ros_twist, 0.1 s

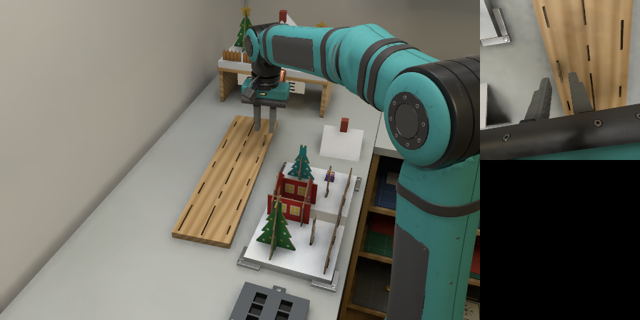R 669 -212 886, 0 0 -100, 82 57 0, 25. Camera -29 444 1497, 62 -51 -60, -64 -77 -1

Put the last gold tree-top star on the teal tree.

twist: {linear: {x: -0.003, y: -0.002, z: -0.061}, angular: {x: 0.00, y: 0.00, z: 0.00}}
gripper: {position: 0.025}
